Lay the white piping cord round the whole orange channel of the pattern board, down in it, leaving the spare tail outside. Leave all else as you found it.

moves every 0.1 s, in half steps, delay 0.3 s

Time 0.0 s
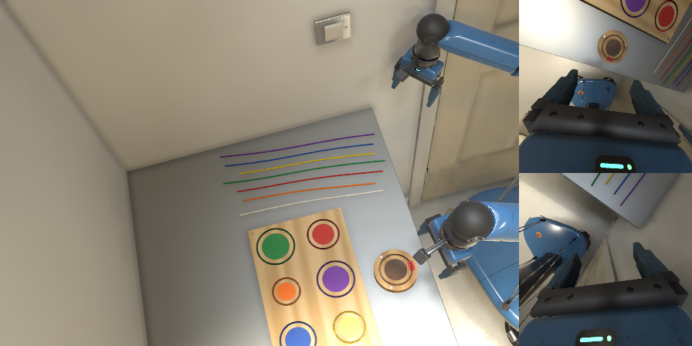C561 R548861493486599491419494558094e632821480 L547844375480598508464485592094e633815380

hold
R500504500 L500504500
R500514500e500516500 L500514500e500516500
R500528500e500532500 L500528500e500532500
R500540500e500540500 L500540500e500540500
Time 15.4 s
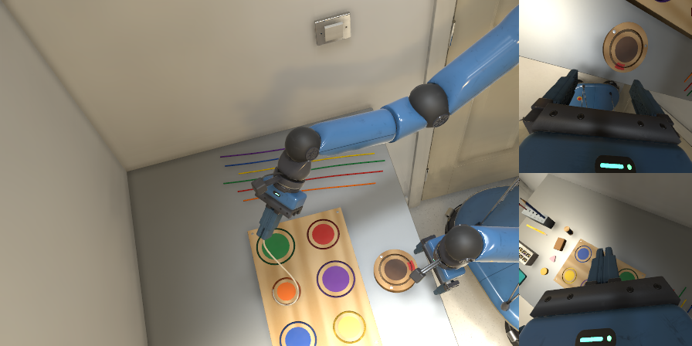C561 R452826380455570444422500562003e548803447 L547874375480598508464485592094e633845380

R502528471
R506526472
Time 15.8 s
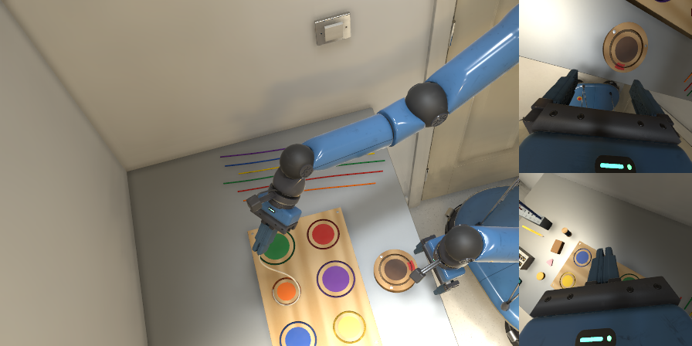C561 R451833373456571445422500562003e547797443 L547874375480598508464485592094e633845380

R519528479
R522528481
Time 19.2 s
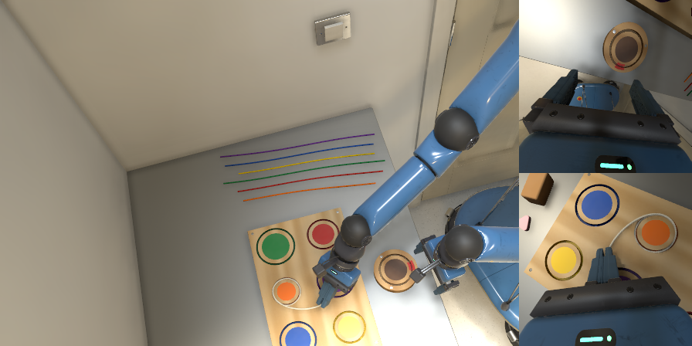C561 R482889361460577450422500562010e564816437 L547874375480598508464485592094e633845380

R502478501
R507458508500500500518
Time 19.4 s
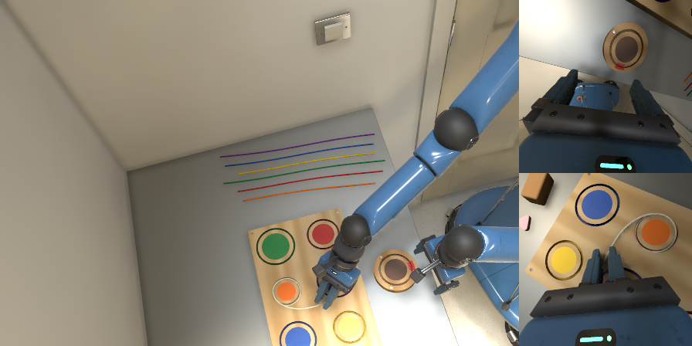C561 R482889361460577450422500562016e564816437 L547874375480598508464485592094e633845380

R512436517
R521426526500500500529
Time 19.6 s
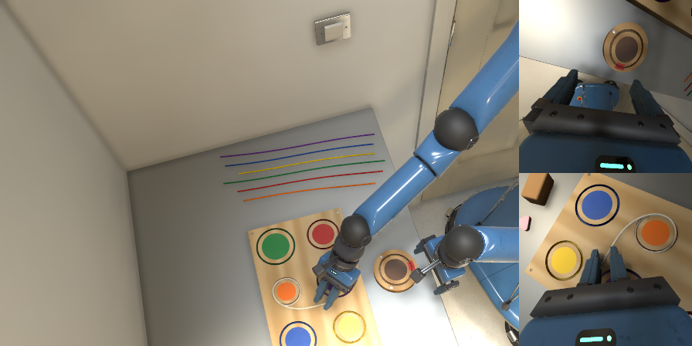C561 R482887361460577450422500562020e565818438 L547874375480598508464485592094e633845380

R527420533
R533418543500500500523
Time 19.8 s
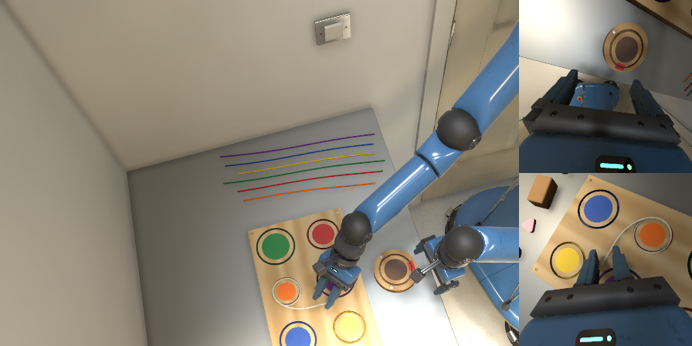C561 R483881363460577450422500562038e569824442 L547874375480598509464485592094e633845380

R531428541
R524446531
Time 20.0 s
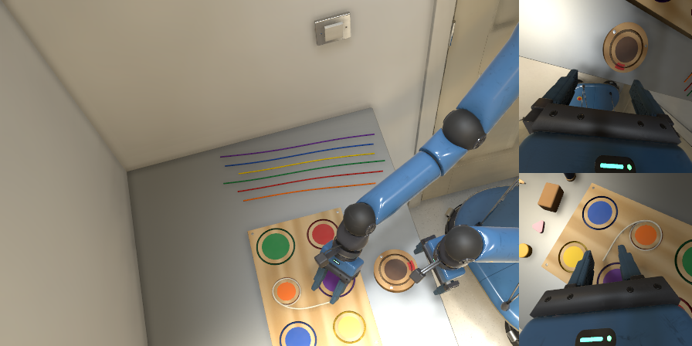C561 R486874366460576450422500562059e573829445 L547874375480598509464485592094e633845380

R514468518
R505488506
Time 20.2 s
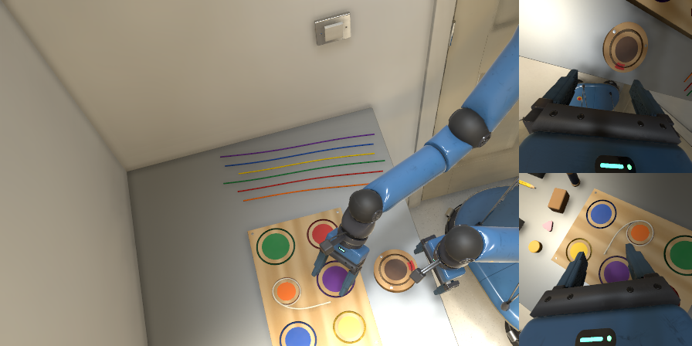C561 R490864372459576450422500563075e577833449 L547874375480598509464485592094e633845380

hold
hold
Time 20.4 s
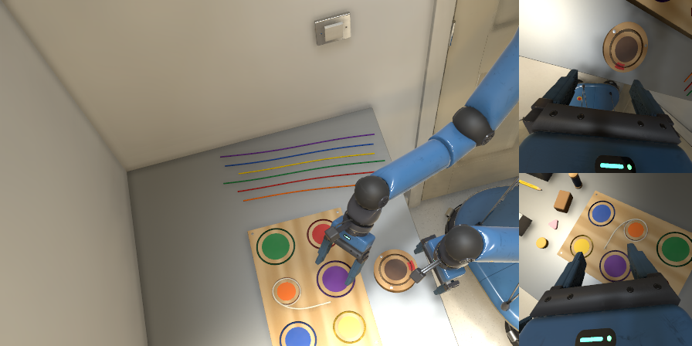C561 R492860374459576450422500563075e578834450 L547874375480598508464485592094e633845380

hold
hold
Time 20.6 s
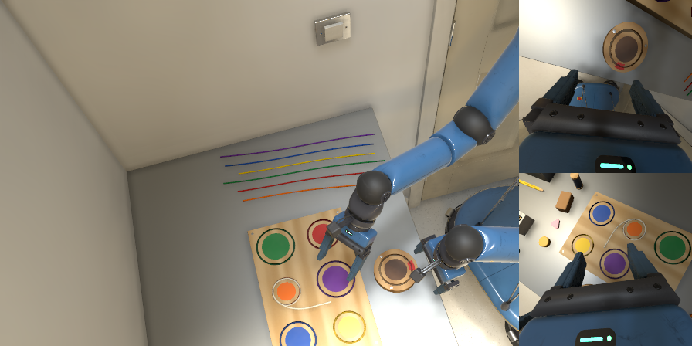C561 R492859374460576450422500563075e578834450 L547874375480598508464485592094e633845380

hold
hold
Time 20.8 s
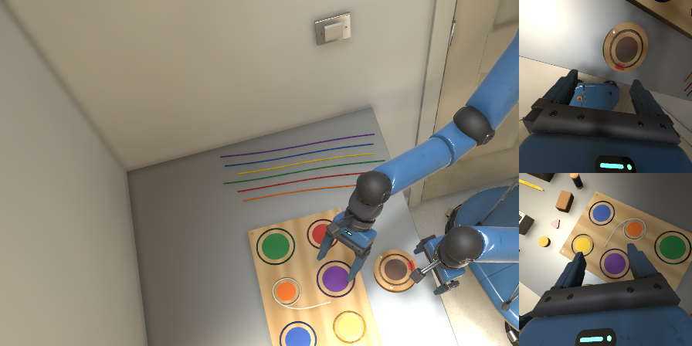C561 R492859374460577450422500563075e578834450 L547874375480598508464485592094e633845380

hold
hold
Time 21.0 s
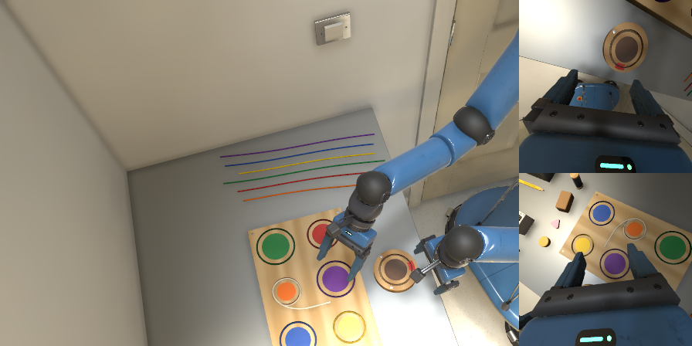C561 R492859374460577450422500562075e578834450 L547874375480598508464485592094e633845380

hold
hold
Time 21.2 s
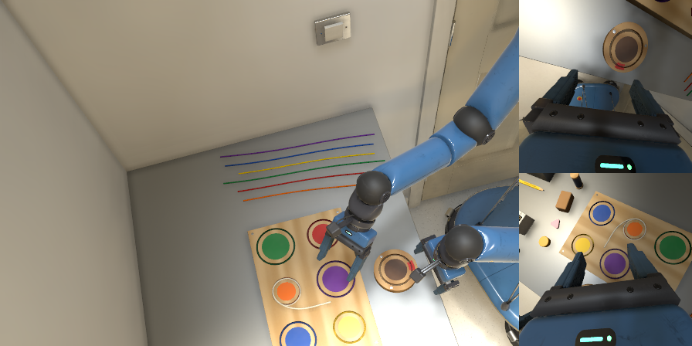C561 R492859374460577450422500562075e578834450 L547874375480598508464485592094e633845380

hold
hold
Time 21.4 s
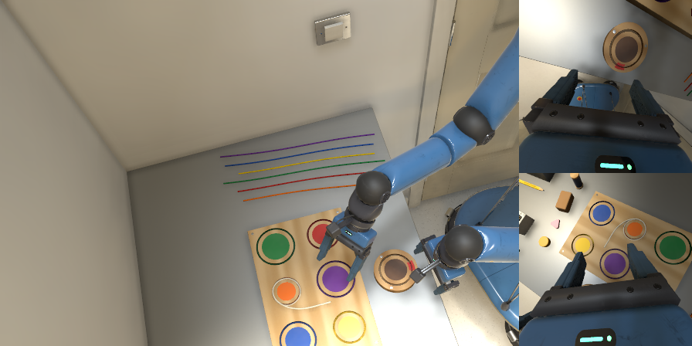C561 R492859374460577450422500562075e578834450 L547874375480598508464485592094e633845380

done
